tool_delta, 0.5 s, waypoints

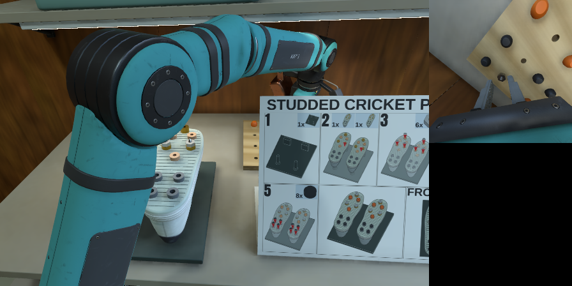R 259 428 774, 3 97 24, -58 21 -79, 31. Base. Camera 478, -3 55 83, 100 5 0

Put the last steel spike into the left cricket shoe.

R500501520479513500500 B500500500
